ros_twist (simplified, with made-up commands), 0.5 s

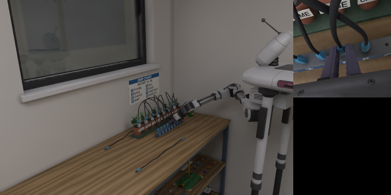R 853 113 918, 71 15 -69, 22 -98 1, 13. Base. Camera -434 1386 1660, 75 -60 -28, -63 -77 -3

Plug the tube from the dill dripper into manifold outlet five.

twist: {linear: {x: 0.000, y: -0.001, z: -0.033}, angular: {x: 0.00, y: 0.00, z: 0.00}}
gripper: {position: 0.000}
cmd_vel: {linear: {x: 0.000, y: 0.000}, angular: {z: 0.000}}
